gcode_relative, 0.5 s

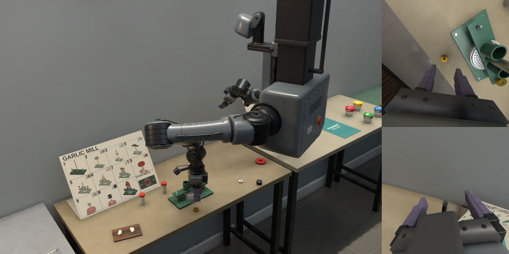R 514 -337 1140, 71 -40 -58, -3 -84 54, 94. L 321 219 906, 0 0 -100, 47 -88 0, 45. Base. Camera -520 1369 1919, 54 -72 -43, -81 -58 -4

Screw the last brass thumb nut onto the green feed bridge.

T2 G91 G1 X7.6 Y11.0 Z-22.2 A-0.1 B0.2 C20.2 S45.4
